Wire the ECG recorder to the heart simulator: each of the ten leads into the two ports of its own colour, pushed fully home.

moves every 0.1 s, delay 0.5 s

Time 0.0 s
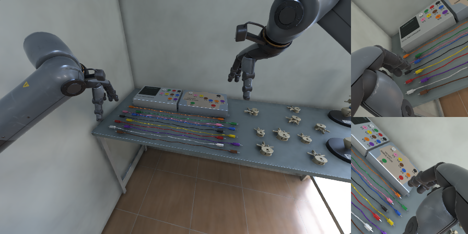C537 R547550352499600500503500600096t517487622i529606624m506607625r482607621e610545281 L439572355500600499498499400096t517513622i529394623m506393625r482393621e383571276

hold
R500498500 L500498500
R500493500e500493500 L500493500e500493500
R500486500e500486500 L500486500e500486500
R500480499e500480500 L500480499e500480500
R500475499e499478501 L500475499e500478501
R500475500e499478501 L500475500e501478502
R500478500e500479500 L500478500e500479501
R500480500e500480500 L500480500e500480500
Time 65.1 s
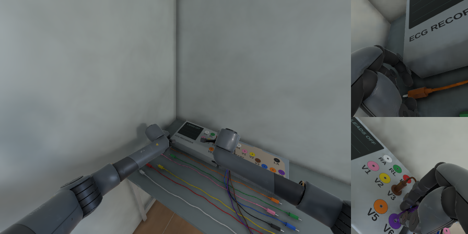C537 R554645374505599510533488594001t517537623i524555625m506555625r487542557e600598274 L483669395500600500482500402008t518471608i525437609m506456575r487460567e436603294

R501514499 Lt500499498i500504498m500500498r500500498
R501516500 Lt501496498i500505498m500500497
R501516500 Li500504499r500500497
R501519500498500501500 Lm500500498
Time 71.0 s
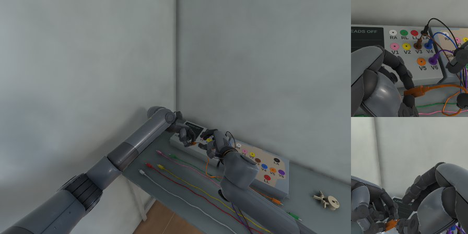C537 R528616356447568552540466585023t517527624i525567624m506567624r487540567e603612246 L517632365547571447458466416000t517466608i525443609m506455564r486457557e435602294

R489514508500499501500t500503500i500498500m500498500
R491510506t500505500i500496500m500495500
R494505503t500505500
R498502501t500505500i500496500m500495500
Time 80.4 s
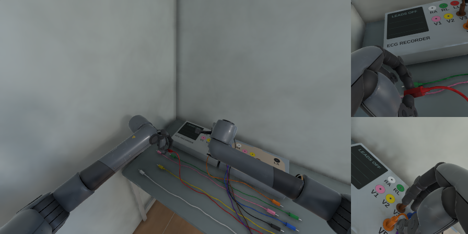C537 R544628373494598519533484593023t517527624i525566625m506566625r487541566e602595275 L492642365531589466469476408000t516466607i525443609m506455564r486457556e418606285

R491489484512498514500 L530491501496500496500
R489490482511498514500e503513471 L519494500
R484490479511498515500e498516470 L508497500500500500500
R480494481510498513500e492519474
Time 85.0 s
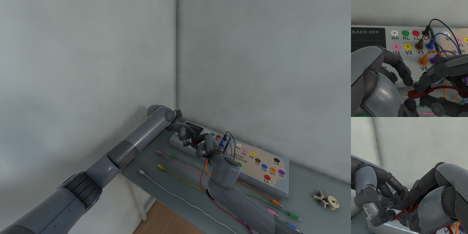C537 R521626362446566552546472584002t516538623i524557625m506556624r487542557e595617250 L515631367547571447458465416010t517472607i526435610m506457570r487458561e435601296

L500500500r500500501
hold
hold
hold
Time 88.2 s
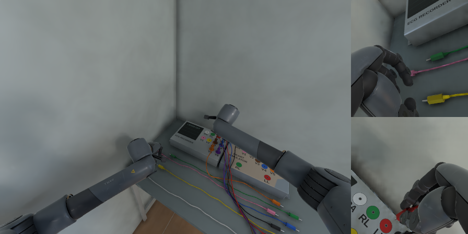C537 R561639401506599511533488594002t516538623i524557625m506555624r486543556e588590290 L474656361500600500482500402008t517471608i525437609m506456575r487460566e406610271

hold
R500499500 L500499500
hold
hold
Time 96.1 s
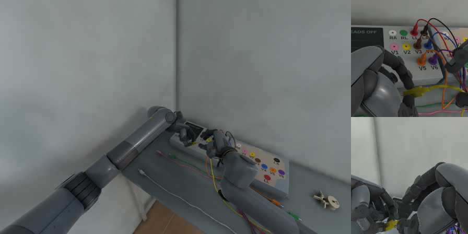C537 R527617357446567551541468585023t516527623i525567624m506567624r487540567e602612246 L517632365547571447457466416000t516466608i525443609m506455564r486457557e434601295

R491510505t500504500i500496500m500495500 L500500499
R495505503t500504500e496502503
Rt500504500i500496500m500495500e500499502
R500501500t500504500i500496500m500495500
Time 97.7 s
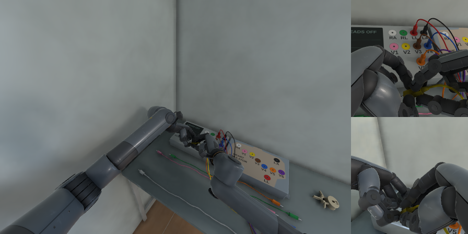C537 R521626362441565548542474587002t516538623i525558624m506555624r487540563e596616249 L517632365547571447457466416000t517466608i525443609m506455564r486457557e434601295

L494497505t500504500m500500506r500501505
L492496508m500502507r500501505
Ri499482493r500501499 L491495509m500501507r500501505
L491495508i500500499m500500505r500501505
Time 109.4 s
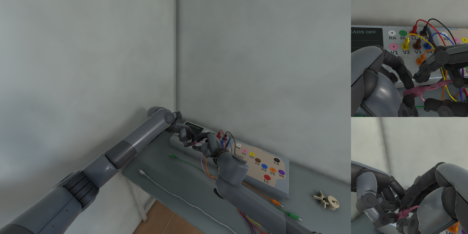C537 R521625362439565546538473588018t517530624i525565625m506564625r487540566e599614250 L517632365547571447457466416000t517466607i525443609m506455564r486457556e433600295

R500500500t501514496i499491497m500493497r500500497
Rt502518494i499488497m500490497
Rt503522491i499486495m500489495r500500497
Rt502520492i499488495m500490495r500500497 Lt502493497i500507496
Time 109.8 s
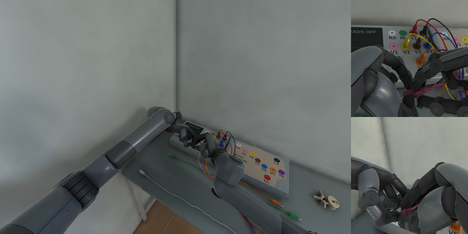C537 R521626362440565546538473588008t517534624i525560626m506558625r487540566e598614250 L517632365547571447457466416000t517466607i525443609m506455564r486457556e433601295

R501499499t502516494i499490496m500492496r500500497 L501498499t501498499i500502499
Rt502517493r500500497 L502498499t500501500i500499500
R501499499t503522491i499487495m500490495r500500497 Lt500502500i500499500
R501499500t503523491 Lt500502500i500498500
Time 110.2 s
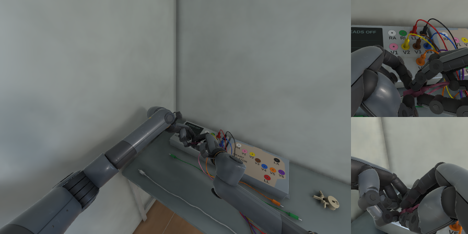C537 R521626362439565546538473588003t517537623i524558625m506555624r487540563e598614250 L517632365547571447457466416000t517466607i525443609m506455564r486457556e433601295

Rm500489495r500501498 L499499501t500503500i500497500
L497499502t500506500i501493500m500500502r500501502
L494497505t500504500m500501505r500501505
Ri499486495r500501499 L492496507m500500506r500502506
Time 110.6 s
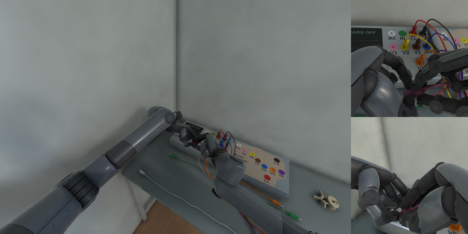C537 R521626362440565546538473588002t517537623i524557625m506555624r487540559e599614250 L518632365547571447457466416002t517467607i525442609m506455564r486457556e433600295

L490495509t501500500m500500506r500502506
L490496508m500500506r500501505
L494497505r500500504
hold
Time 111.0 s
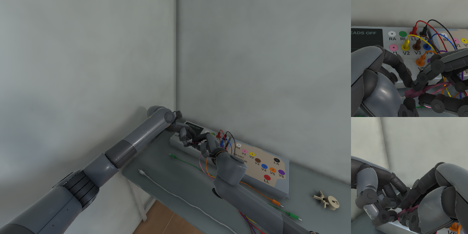C537 R521626362440565546538473588002t517538623i524558625m506555624r487541557e599614250 L516631366547570447457466416010t517472607i526436609m506456567r487459560e433600296

Lm500500501
hold
R501499500 L499501500i500501499
R506493505499500498500e508490509 L493505503502500502500t500497499i500504498
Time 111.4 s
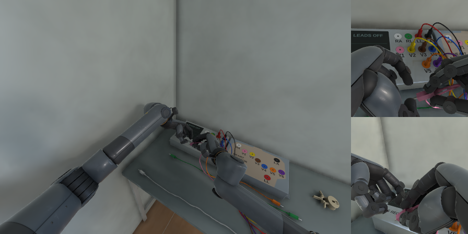C537 R521626362440565546538473588002t517538623i524557625m506555624r487542557e599614250 L513629369547570447457466416010t517472607i526435610m506456574r487460565e432598297

R512487512497501496500e513482518 L486509505504499504500t500499500i500501499
R514485520494502491500t503525489i499485494m500488494r500501500e513475529 L484511505506498507500t500496499i500503499m500500499r500500499
R513487525492502487500t503523490i499486494m500489494e509472537 L485511505509498509500t500500501i500499501m500500501r500500501
R511490525491502486500t503525489i499485494m500488494e503472538 L486510505510497510500m500500501
R509493524491502485500t504528487i499484493m500487493 L488510504510497510500r500500501
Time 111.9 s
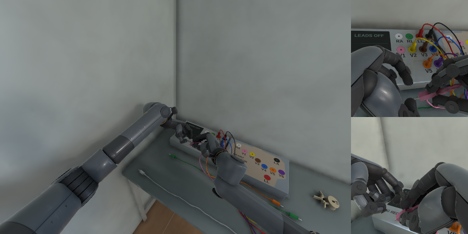C537 R523624364441566546538473588002t517538623i524557625m506555624r487542557e600612252 L511631370546573449458467416008t517471607i525437608m506456574r487460566e432598297

R508494522491502485500t504531485i499482493m500485492 L490509503510497510500t500501500
R507496521491502485500t505532484i498482492m500484491 L491508502510497510500
R507498521491502485500 L491508502510497511500
R507499521491502485500 L491509502510497511500
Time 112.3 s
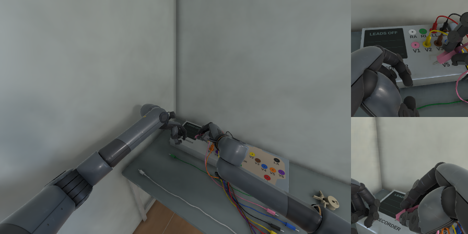C537 R529620373455581538536477590002t517538623i524557625m506555624r486543557e604602265 L504636372537584460465473410007t517470608i525437609m506456575r487460567e427599295

R507501522491502485500 L492510502510497511500
R505505523491502485500 L491510502510497510500
R506511526491502486500 L490511503510497510500
R507518527492502487500e472488525 L489514503510497510500
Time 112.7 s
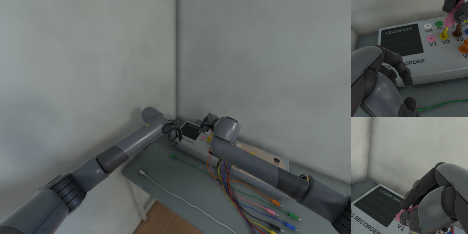C537 R533619382476593527534482592001t517538623i524557625m506555624r486543557e599593279 L500640374524594475473482406008t517471608i525437609m506456575r487460567e424601293

R507529524494502490500e476495517 L487519504509497510500e497503496
R507537519498501495500e480504508 L486523505508498509500
R504535511 L489522504505499505500
R503525504 L495518502
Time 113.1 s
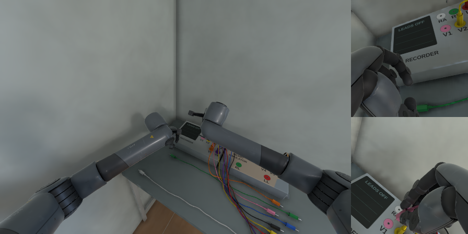C537 R536623393497599514533488594001t517538623i524557625m506555624r486543557e590587291 L495645376510599490479493403008t517471608i525437609m506456575r487460567e423602291

R501514500t504529486i499483493m500486492 L499510500
R501505499500500500500t503522491i499486495m500489495r500500499 L499503500
hold
Rm500489494
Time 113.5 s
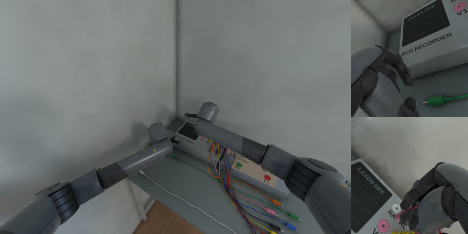C538 R538635399504599510533489594001t517538623i524557625m506555624r486543557e581587296 L490653378500600500482500402008t517471608i525437609m506456575r487460567e421604289

R499500500i499486494
hold
R499502500 L501503500
R500507500 L503508500
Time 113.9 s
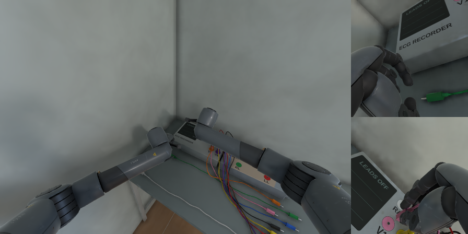C537 R539639399504599510533489594002t517538623i524557625m506555625r486543556e580589295 L489656378500600500482500402008t517471608i525437609m506456575r487460567e422605288

R500510500501500501500 L505514500
R500510501 L506518500500501501500
R500508500 L506520500
R499507500 L504521500
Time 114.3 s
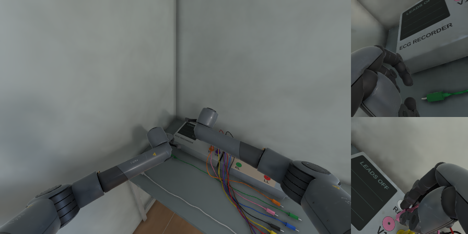C537 R538640399504599510533489594002t517537623i524557625m506555624r486543556e580589295 L489657378500600500482500402008t517471608i525437609m506456575r487460567e422605288

R500506500 L502518500
R500505500 L502513500
R500506499 L501507500t500495500i500505500
R500507500t503524490r500500501 L500503499
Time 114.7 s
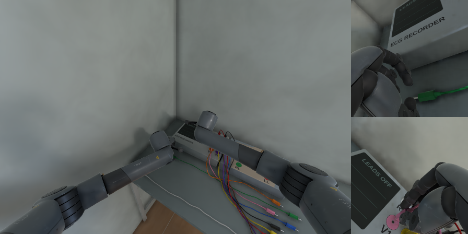C537 R538644399503599511533489594002t517537623i524557625m506555624r486543556e579591295 L492664378499600500481500402008t517471608i525437609m506456575r487460567e425607288

R500510500t504527488i499484494m500487494 Li500505500
R500512500t504530486i499483493m500486493 Lt500498500i500504500
R500512499t505533484i498481492m500484492 Lt500503500i500501500
R501515499499500500500 Lt501499498i500503497m500500498r500500498
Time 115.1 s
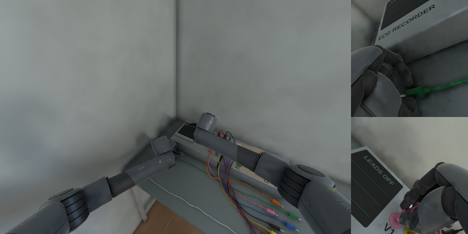C537 R538646400503599511533488594002t517538623i524557625m506555624r486543556e578591295 L492670378499600500481500402005t517469608i525439609m506456575r487460567e428608288

R501518499m500484491 Lt501496498i500505498
R501519500 Lm500500497r500500497
R501519500 Li499505498
Lt500494498i499506497m500500498r500499498
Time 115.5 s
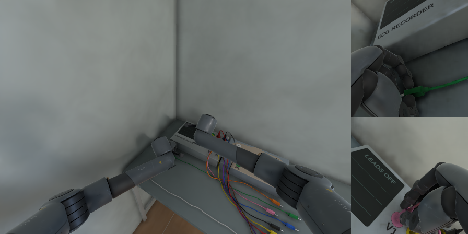C537 R538647400503599512533488593001t517538623i524557625m506555624r486543557e578592295 L492669378500600500481500402002t517467608i525442610m506456575r487460567e428608288

Li499507496m500500498
Lt501493497m500500498r500500498
Lt501492497i499508496m500500498r500500498
Li499508495m500500498
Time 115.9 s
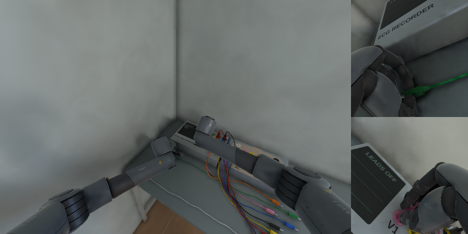C537 R539649401504599513533487593001t517539623i524557625m506555624r486543557e577593296 L492669379500600500481500402001t518467607i525443609m506456572r487460564e428609289

L501503504t501491496i499509495m500500498r500499498
L501504505i499509494m500500498
L501505506t502490496i499510494m500500498r500499498
Lt502489495m500500498r500500498
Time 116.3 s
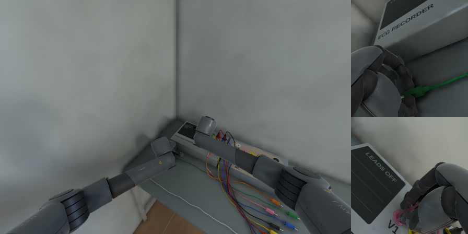C537 R539649401504599513533487593001t517539623i524557625m506555624r486543557e577593296 L492669379500600500481500402001t517467607i525444609m506456570r487459562e428609289

Li499511493m500500497r500500498
Li499510494r500499498
Lt502490496m500499498
R501517500t504531484 L499502502r500499499
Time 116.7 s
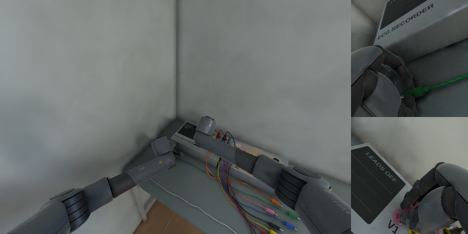C537 R539649401504599513533487593001t517539623i524557625m506555624r486543557e577593296 L493670380500600500481500402000t517467607i525444609m506456567r487458560e429608289

R501509500t503522490i499487495m500490495r500499502 L496496496i499509494r500500499
R501501500t501504498i500499498m500502499r500499505e504496501 L492489488499500499500t502491496
R501499500t500490500i501508499m500510500r500498509 L491479480497501497500
R501498500t500488501i501509500m500511501r500498507 L492471475495502495500i499509495e470495491
R501497500t500488501i501509500m500511501r500499505 L497468477492503492500e474492495
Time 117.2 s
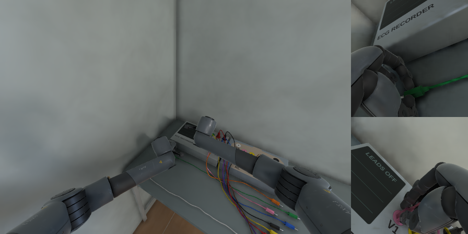C537 R539649401504599513533487593001t517539623i524557625m506555624r486543557e577593296 L492670380500600500481500402001t517467608i525444609m506455564r486457557e429608289

R500495500t500495501i500503500m500504500 L502471482490503489500t502492497i499508495e483491499
R500486499m500501500 L508475488488504488500
R500475495t500501500i500499500m500498500 L511478492488504489500
R499464486501500501500 L514480495489504489500t502493497
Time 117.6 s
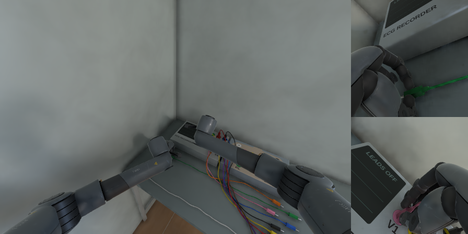C538 R539648399504599511533489594011t517534623i525562624m506561624r487541564e578592294 L489663372503600498480498402001t517467608i525444609m506455564r486457557e418608283

R497458477503500504500 L515482497489503489500
R496462470506499508500e534497482 L517483499489503488500
R497470468509498512500 L518484500489504488500
R497478469511498515500 L520485502489504489500
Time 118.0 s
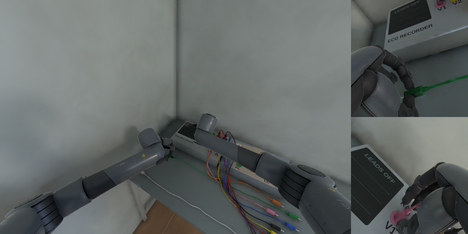C537 R539643399503599511533489594024t517526624i525567624m506568624r487540567e581590294 L491651364518597483474488404001t517467608i525444609m506455564r486457556e413604284

R497484472512498516500 L523485504489503489500
R496488473512498515500 L528485506489503489500
R496489473512498515500 L531485507490503490500
R495490471512498516500 L527487506494502493500
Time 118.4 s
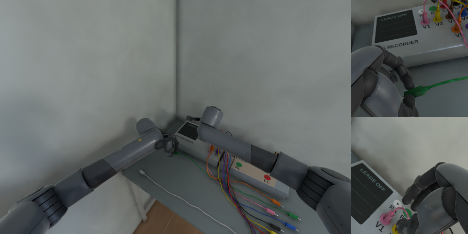C537 R537625387492598520534484593023t517527624i525567624m506566624r487540567e594589287 L500642363534587464465476409001t517467608i525444609m506455564r486457556e417602288

R495492469512497516500e515513461 L520491505497500497500
R492494464512497515500e512515458 L511496503499500499500
R490495462511498514500
R488500469508499510500 L499500499
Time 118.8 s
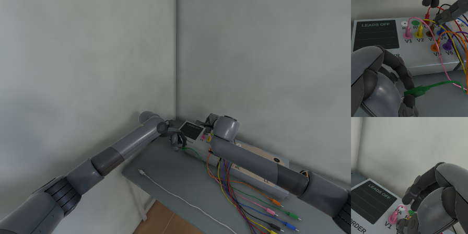C537 R535619377473590535535476590023t517527624i525567624m506566624r487540567e604595272 L510636364544575451457469415001t517467608i525444609m506455564r486457556e427600295

R487504479504499506500
R491505490
L500501501
hold
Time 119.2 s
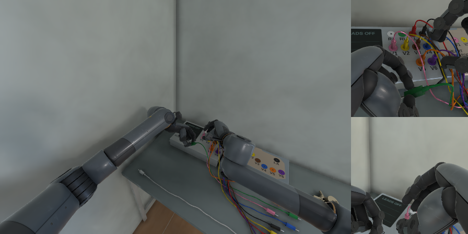C537 R532615364453574548539468587023t517527624i525567624m506566624r487540567e609601255 L517633366546571447455467417001t517467608i525444609m506455564r486457556e431598297

hold
hold
hold
R501500500 L500499499
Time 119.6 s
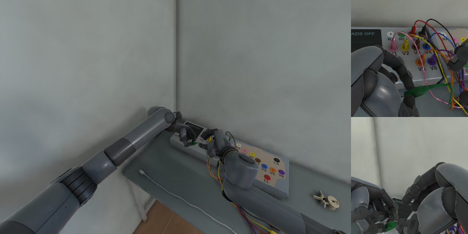C537 R528616356448568552541466585023t517527624i525567624m506566624r487540567e608606249 L517632366547571447455468417001t517467608i525444609m506455564r486457556e431598297

L500498498
L500498497
hold
hold
hold
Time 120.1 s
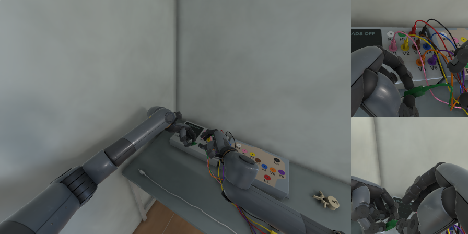C537 R528616356448568551540467585023t517527624i525567624m506566624r487540567e608605249 L518632365547571447455468417001t517467608i525444609m506455564r486457556e431598297

hold
R497506503500499503500
R494512506499498505500 L499500500
R492515508498497506500 L499500500
R490515508498497506500
R489515508e490507506
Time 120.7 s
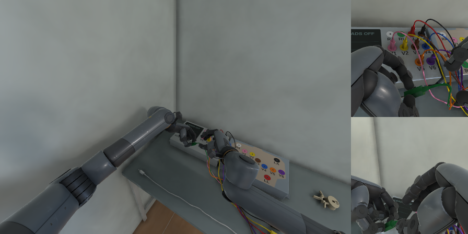C537 R528616356448568551540467585023t517527624i525567624m506566624r487540567e608605249 L517632365547571447455468417001t517467608i525444609m506455564r486457556e431598297

R488514507t500502500i500498500m500498500
R491510505t500505500i500496500m500495500
R495506503i500496500
Rt500504500i500496500m500495500
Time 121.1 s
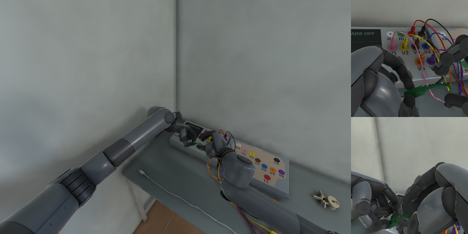C537 R525621359441565548540471587023t517527624i525567624m506566624r487540567e605609250 L517632365547571447455468417001t517467608i525444609m506455564r486457556e431598297

R499500500t500504500i500496500m500495500
Rt500504500i500496500
Rt500504500i500495500
Rt500508498i500496499m500496499r500500499
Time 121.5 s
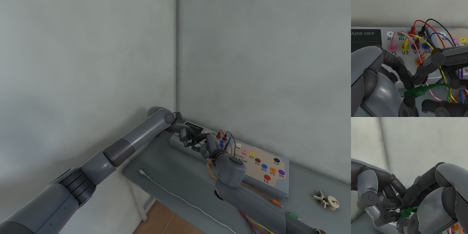C537 R521626362440564548540472588017t517530624i525564624m506563624r487540567e601612252 L517632365547571447455468417001t517467608i525444609m506455564r486457556e431598297

Rt502520492i499489496m500489495r500500497
Rt504531486i499484493m500484492
Rt503527488i499486494m500486493r500500497 Lt501495498i500506496
R501499500t503524489i499487495m500488494r500500497 L501499500t500498500i500502499
